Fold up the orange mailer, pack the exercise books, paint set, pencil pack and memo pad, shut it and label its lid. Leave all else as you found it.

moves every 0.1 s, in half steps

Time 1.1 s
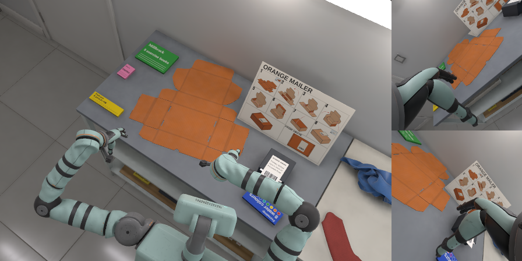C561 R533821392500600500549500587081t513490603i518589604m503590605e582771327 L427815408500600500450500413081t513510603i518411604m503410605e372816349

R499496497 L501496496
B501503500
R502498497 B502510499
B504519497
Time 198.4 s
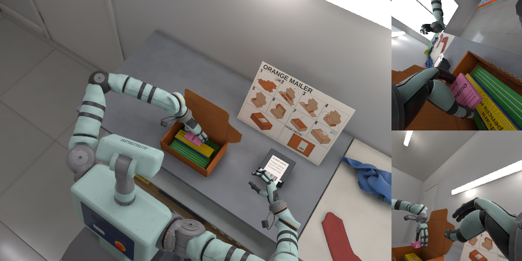C561 R555819377426526562521421558030t513518605i518561605m504561605e559785284 L501842434508599511417501556070t514502605i518419605m504419605e409785459

hold
hold
hold
L499498502
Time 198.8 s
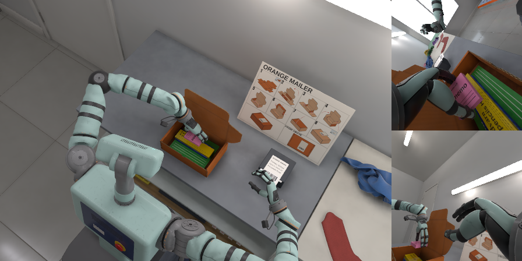C561 R555819377426526562521421558030t513518605i518561605m504561605e559785284 L501842434508599511417501556070t514502605i518419605m504419605e409785459

L496498502
hold
hold
hold
L498516499
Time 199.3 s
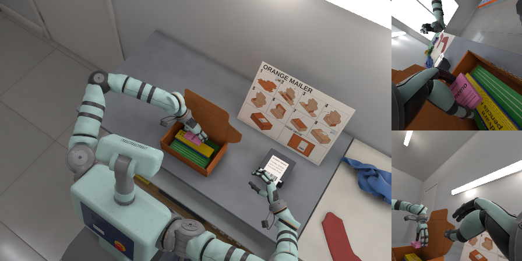C561 R555819377426526562521421558030t513518605i518561605m504561605e559785284 L501842434508599511417501556070t514502605i518419605m504419605e409785459

L498538499
L497544501
L498542499
L498530499
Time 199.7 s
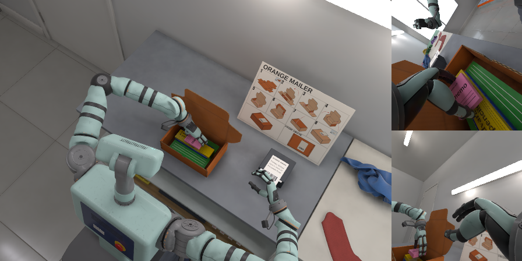C561 R555819377426526562521421558030t513518605i518561605m504561605e559785284 L501852434508599510417501556070t514502605i518419605m504419605e410790460

L497518498
L497514498e507508500
L497512501e508502498
L497504501e506504499
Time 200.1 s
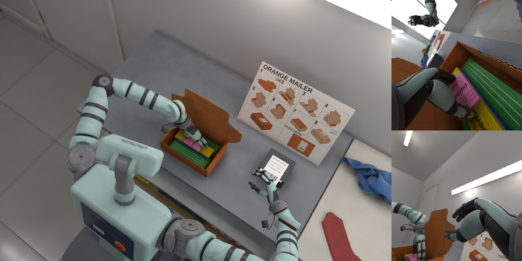C561 R555819377426526562521421558030t513518605i518561605m504561605e559785284 L501856434508599510417501556070t514502605i518419605m504419605e411792460

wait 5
L497498498
hold
hold
R491496520 Lt500474500i499518501m501510500
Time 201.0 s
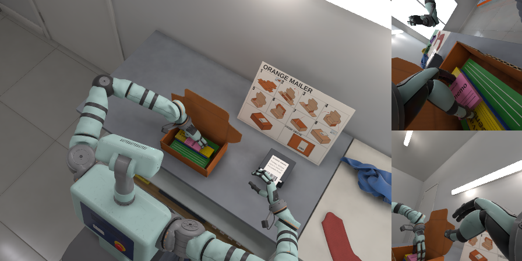C561 R555819377426526562521421558030t513518605i518561605m504561605e559785284 L501856434508599511417501556070t513502605i518419605m504419605e411792460

R486496542 Lt500491501i499506501m500504500
R485494548 Lt500501500i500499500m500499500
R484494549 L496494499t500501500i500499500m500499500
R485494548 L495474497t500501500i500498500m500498500
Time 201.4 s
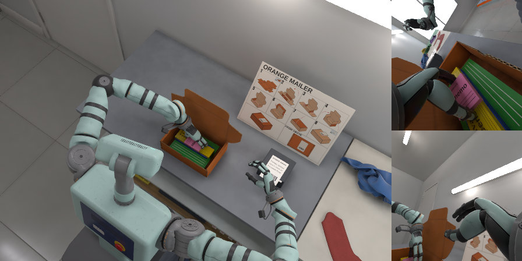C561 R552819387426526562521421558030t513518605i518561605m504561605e562789289 L501856434508599510417501556075t513505604i518418605m504418605e411792460

R486494546 L493454493499500502500t500501500i500498500m500498500
R483494547501502498500 L482460476496498502500t500504500i500497500m500494500
R483496547 L472478459494498506500t500507499i500493499m500493500
R485494548 L466490453493498507500
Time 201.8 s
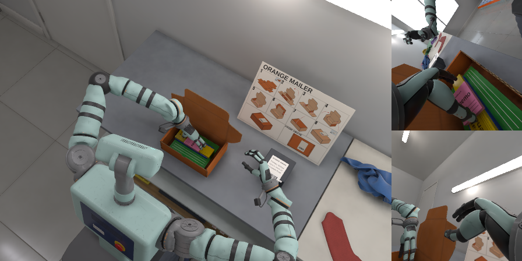C561 R549818398426526562521421557030t513518605i518561605m504561605e566793296 L498849429506599508417501555081t513509604i518413605m504412605e409786459

R486494546500502500500 L469496457491496506500
R489496527 L479498474
hold
hold
